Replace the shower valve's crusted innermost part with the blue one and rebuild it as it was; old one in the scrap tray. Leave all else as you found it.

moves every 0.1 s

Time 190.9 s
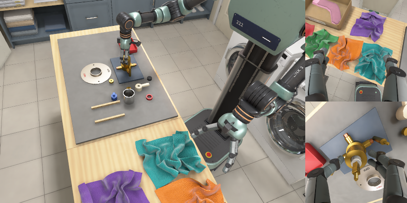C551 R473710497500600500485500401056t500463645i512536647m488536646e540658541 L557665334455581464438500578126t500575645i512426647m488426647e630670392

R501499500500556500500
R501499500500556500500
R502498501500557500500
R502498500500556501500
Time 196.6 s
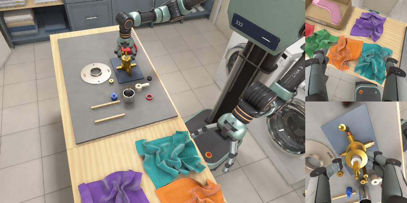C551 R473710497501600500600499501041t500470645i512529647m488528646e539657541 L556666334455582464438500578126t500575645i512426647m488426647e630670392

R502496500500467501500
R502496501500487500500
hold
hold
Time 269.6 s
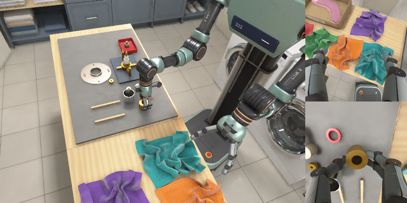C551 R501721426499600500536500407041t500471645i512529646m488529646e562672477 L557668334455582464438500578126t500575645i512426647m488426647e630673392

R501496500
R501496500
hold
R501497501
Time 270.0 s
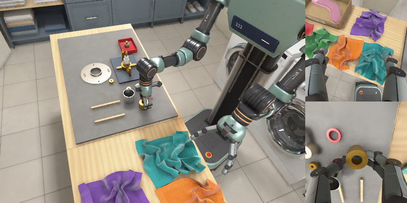C551 R501720426499600500536500407041t500471645i512529646m488529646e562672477 L557668334455582464438500578126t500575645i512426647m488426647e630673392

R501496501
hold
R501497501
R501497501
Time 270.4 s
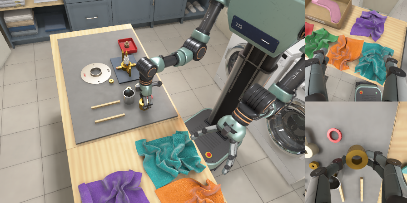C551 R501720426499600500536500407041t500471645i512529646m488529646e562672477 L557668334455582464438500578126t500575645i512426647m488426647e630673392

R501497501
R501497501
R500497501
R500496500
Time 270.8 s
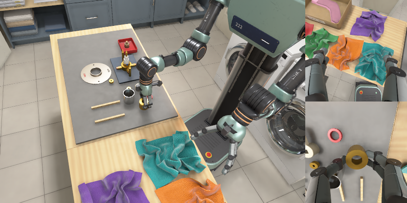C551 R501719426499600500536500407041t500471645i512529646m488529646e562672477 L557668334455582464438500578126t500575645i512426647m488426647e630673392

hold
R501497501
R501497501
R501497501
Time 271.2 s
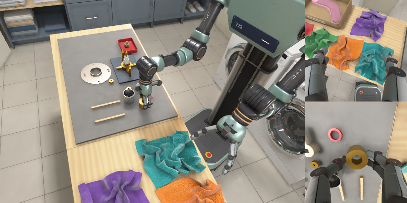C551 R501718426499600500536500407041t500471645i512529646m488529646e561671477 L557668334455582464438500578126t500575645i512426647m488426647e630673392

R501497501
R501497501
R501497501
R501497501
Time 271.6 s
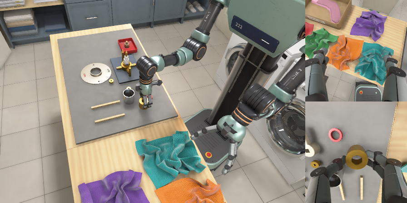C551 R501718426499600500536500407041t500471645i512529646m488529646e561671477 L557668334455582464438500578126t500575645i512426647m488426647e630673392

R501497500
R501497500
R501497501
R501497501
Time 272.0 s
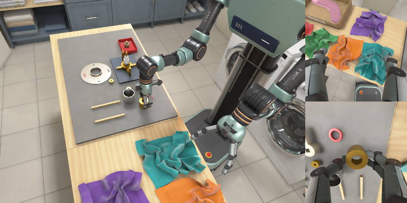C551 R501717426499600500536500407041t500471645i512529646m488529646e561671477 L557668334455582464438500578126t500575645i512426647m488426647e630673392

hold
R502497502
R511498511500495500500
R522498524500490500500
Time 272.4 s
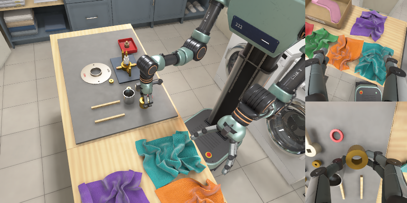C551 R502717427499600500539500408041t500471645i512529646m488529646e563672478 L557668333455582464438500578126t500575645i512426647m488426647e630673392

R535499539500483500500
R543499552500477500500
R546499562500473500500
R544499569501471500500
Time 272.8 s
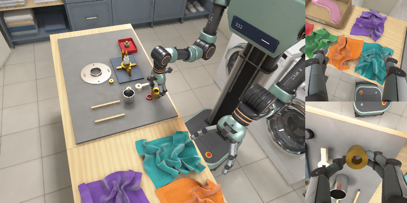C551 R519717447499600499565500424041t500471645i512529646m488529646e580681493 L557668334455582464438500578126t500575645i512426647m488426647e630673392

R534498571501471500500
R521496568501472499500
R505489556500476499500
R492483544500480500500
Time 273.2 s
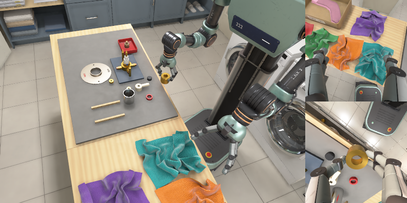C551 R529715473499600499589500454041t500471645i512529646m488529646e584681526 L557668334455581464438500578126t500575645i512426647m488426647e630673392

R485480536500482500500
R478478530501483499500
R470474526501482500500
R463470524500482500500
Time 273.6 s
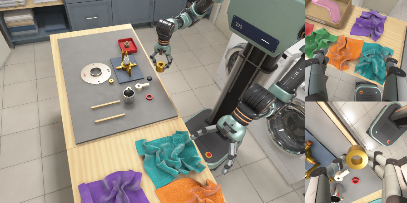C551 R520707487499600500598501479041t500471645i512529646m488529646e562666552 L557668334455581464438500578126t500575645i512426647m488426647e630673392

R453467523500480500500
R435461521500475500500
R425459516500473500500
R423460511500473501500
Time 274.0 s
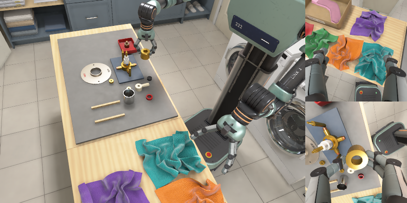C551 R495692495500600500599500512041t500471645i512529646m488529646e540644561 L557668334455581464438500578126t500575645i512426647m488426647e630673392

R435472505500476501500
R452486502500482501500
R471495501501489501500
R489498500501495501500
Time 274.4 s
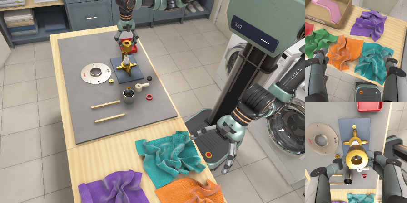C551 R474685497500600499593500536041t500471645i512529646m488529646e532648547 L556668334455582464438500578126t500575645i512426647m488426647e630673392

R500499500
hold
hold
hold
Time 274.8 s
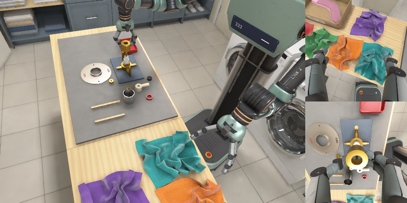C551 R472685498500600500592501539041t500471645i512529646m488529646e532649546 L557668334455581464438500578126t500575645i512426647m488426647e630673392

hold
R503498499
R503498499
hold
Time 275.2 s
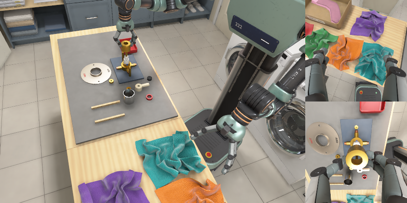C551 R473685497500600500592501539041t500471645i512529646m488529646e532649546 L556668334455582464438500578126t500575645i512426647m488426647e630673392

hold
R502502500
R501507500
R501512501
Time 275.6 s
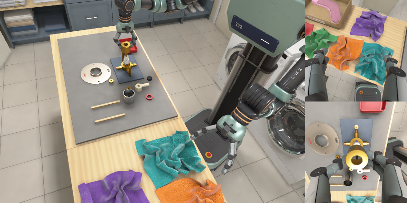C551 R472687497499600500592501539041t500471645i512529646m488529646e533650546 L557668334455581464438500578126t500575645i512426647m488426647e630673392

R502516501
R502521500
R502524500
R502524500500500500500
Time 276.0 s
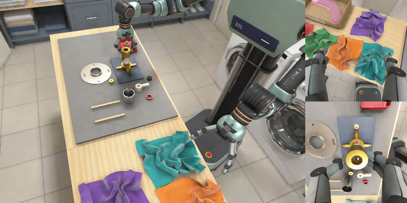C551 R472697497500600500592500539041t500471645i512529646m488529646e535653545 L557668334455582464438500578126t500575645i512426647m488426647e630673392

R502524500
R501521500
R502519500
R502514500
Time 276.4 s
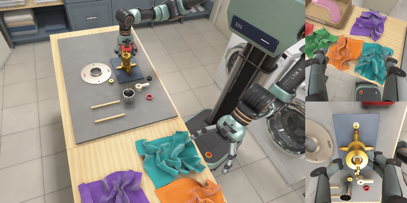C551 R472706497500600500592500539041t500471645i512529646m488529646e538657542 L556668334455582464438500578126t500575645i512426647m488426647e630673392

R502510500
R501506500
R502505500500501500500
R502502500500505500500
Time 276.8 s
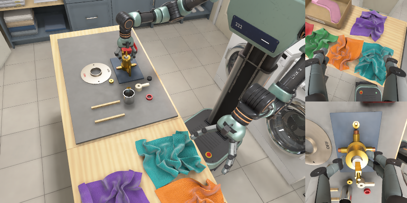C551 R472710497500600500593500538041t500471645i512529646m488529646e539659541 L557668334455581464438500578126t500575645i512426647m488426647e630673392

R502500500500512500500
R502500500500522500500
R502500500500531500500
R502500501500543500500
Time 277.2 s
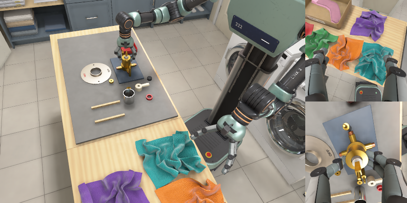C551 R472710498500600500600500504041t500471645i512529646m488529646e539659541 L557668334455581464438500578126t500575645i512426647m488426647e630673392

R502500501500550501500
R502500501500555501500
R503500501500555500500
R503500500500555500500
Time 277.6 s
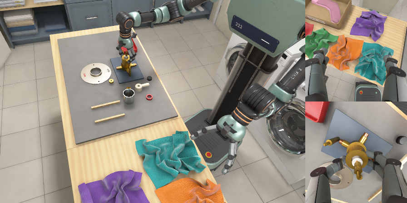C551 R472710498500600500575500434041t500471645i512529646m488529646e539659542 L557668334455582464438500578126t500575645i512426647m488426647e630673392

R503500500500555500500
R503500500500556500500
R503500500500556500500
R503500500500556500500
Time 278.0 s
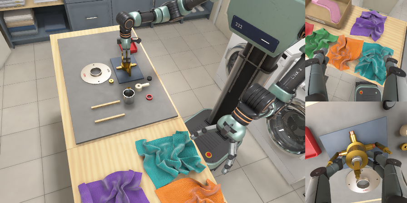C551 R473710498500600500507500400041t500471645i512529646m488529646e539659542 L557668334455581464438500578126t500575645i512426647m488426647e630673392

R503500499500555500500
R503500499500556500500
R503500499500555500500
R503500499500554500500
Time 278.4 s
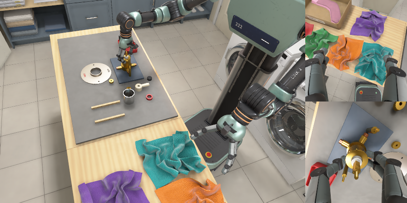C551 R473710498500600500441499419041t500471645i512529646m488529646e539659542 L557668334455581464438500578126t500575645i512426647m488426647e630673392

R503500499500555500500
R502500499500555500500
R502500498500556499500
R502500498500555499500
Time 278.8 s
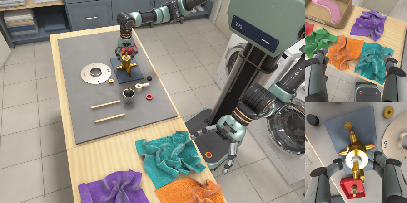C551 R473710498500600500400500494041t500471645i512529646m488529646e539659542 L557668334455581464438500578126t500575645i512426647m488426647e630673392

R502500498500555500500
R502500499500555500500
R501500499499555500500
R501500499499555500500
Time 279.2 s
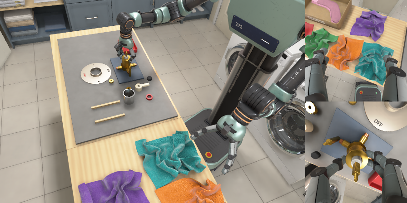C551 R473710497500600500418500557041t500471645i512529646m488529646e539659541 L557668334455581464438500578126t500575645i512426647m488426647e630673392

R501500499500556500500
R501499499500556500500
R501497499499555500500
R501496499499556500500
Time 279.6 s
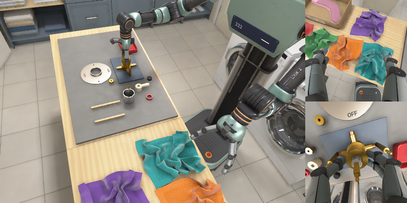C551 R473710497500600500493500600041t500471645i512529646m488529646e539659541 L556668334455582464438500578126t500575645i512426647m488426647e630673392

R501496500499554500500
R501495500500555500500
R501495500500552500500
R501495500500533500500
